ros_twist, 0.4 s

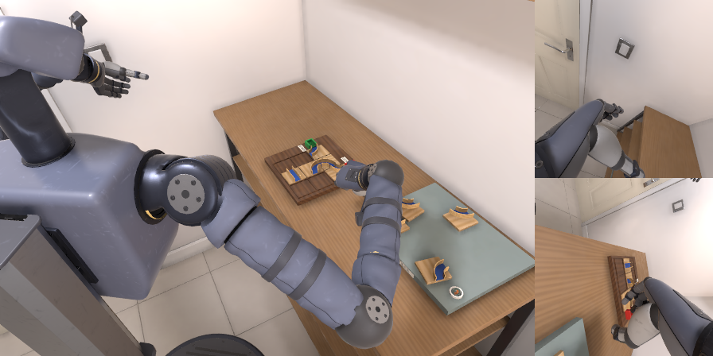R 405 -479 90, 50 -21 -84, 41 91 2, 24, tips 15 19 124, 15 74 125, 7 43 74, -10 40 65, -22 38 59. L 489 112 397, 61 -55 -56, -44 -83 33, 96, tips 15 12 123, 21 -106 124, 4 -106 125, -13 -107 122, -28 -104 102. Camera -324 -467 795, 72 23 -66, 19 -97 -13

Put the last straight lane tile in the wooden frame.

right_twist: {linear: {x: -0.113, y: -0.175, z: -0.008}, angular: {x: 0.00, y: 0.03, z: -0.93}}
right_gripper: {position: 0.024}
right_thumb: {thumb_x: 0.000, thumb_y: 0.000, thumb_z: 0.000}
right_index: {index_x: 0.000, index_y: 0.000, index_z: 0.000}
right_middle: {middle_x: 0.000, middle_y: 0.000, middle_z: 0.000}
right_ring: {ring_x: 0.000, ring_y: 0.000, ring_z: 0.003}
right_little: {little_x: 0.000, little_y: 0.002, little_z: 0.002}
left_twist: {linear: {x: 0.000, y: 0.000, z: 0.000}, angular: {x: 0.00, y: 0.00, z: 0.00}}
left_gripper: {position: 0.096}
left_thumb: {thumb_x: 0.000, thumb_y: 0.000, thumb_z: 0.000}
left_index: {index_x: 0.000, index_y: 0.000, index_z: 0.000}
left_middle: {middle_x: 0.000, middle_y: 0.000, middle_z: 0.000}
left_ring: {ring_x: 0.000, ring_y: 0.000, ring_z: 0.000}
left_little: {little_x: 0.000, little_y: 0.000, little_z: 0.000}
